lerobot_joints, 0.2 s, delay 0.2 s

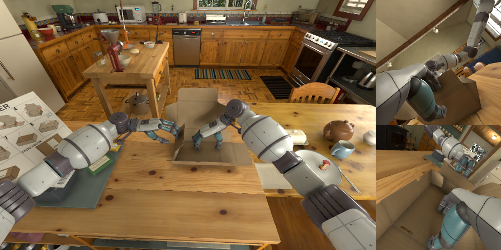R joints 63 21 -46 77 78 -83 -62, 718 -7 22, 1 1 -100, -16 99 1, 80, tips 22 8 153, 30 108 154, 6 108 154. L joints 50 46 -41 82 139 -63 -90, 684 176 91, 9 -71 -69, -8 69 -72, 51, tips 22 -23 153, 30 -92 154, 6 -97 154. Torso joints 524. Base. Head 9 41. Camera 160 13 647, 75 11 -66, 15 -99 0
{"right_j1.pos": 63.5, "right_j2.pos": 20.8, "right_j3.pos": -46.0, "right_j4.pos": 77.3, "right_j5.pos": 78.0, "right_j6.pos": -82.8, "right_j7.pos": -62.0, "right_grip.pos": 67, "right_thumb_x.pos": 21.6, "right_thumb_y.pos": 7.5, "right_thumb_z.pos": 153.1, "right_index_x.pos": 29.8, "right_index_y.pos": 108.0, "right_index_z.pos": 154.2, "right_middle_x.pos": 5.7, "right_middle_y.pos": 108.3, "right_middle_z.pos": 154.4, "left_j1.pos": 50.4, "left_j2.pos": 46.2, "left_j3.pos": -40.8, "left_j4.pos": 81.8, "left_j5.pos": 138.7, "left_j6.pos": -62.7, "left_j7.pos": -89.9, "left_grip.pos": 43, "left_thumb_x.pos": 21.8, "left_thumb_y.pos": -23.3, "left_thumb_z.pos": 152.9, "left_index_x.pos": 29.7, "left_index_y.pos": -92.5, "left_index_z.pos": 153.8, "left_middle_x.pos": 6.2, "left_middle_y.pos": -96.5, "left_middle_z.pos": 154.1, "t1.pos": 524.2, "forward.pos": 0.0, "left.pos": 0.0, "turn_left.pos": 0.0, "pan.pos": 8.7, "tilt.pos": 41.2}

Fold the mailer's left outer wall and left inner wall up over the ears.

{"right_j1.pos": 62.8, "right_j2.pos": 20.4, "right_j3.pos": -46.0, "right_j4.pos": 75.4, "right_j5.pos": 78.4, "right_j6.pos": -82.2, "right_j7.pos": -63.6, "right_grip.pos": 55, "right_thumb_x.pos": 22.7, "right_thumb_y.pos": 14.8, "right_thumb_z.pos": 153.3, "right_index_x.pos": 29.8, "right_index_y.pos": 108.2, "right_index_z.pos": 154.2, "right_middle_x.pos": 5.8, "right_middle_y.pos": 108.4, "right_middle_z.pos": 156.2, "left_j1.pos": 52.5, "left_j2.pos": 46.3, "left_j3.pos": -43.0, "left_j4.pos": 83.2, "left_j5.pos": 134.8, "left_j6.pos": -60.5, "left_j7.pos": -86.7, "left_grip.pos": 52, "left_thumb_x.pos": 21.5, "left_thumb_y.pos": -17.9, "left_thumb_z.pos": 153.0, "left_index_x.pos": 29.7, "left_index_y.pos": -101.6, "left_index_z.pos": 155.0, "left_middle_x.pos": 6.2, "left_middle_y.pos": -98.2, "left_middle_z.pos": 154.4, "t1.pos": 522.4, "forward.pos": 0.0, "left.pos": 0.0, "turn_left.pos": 0.0, "pan.pos": 8.7, "tilt.pos": 41.2}
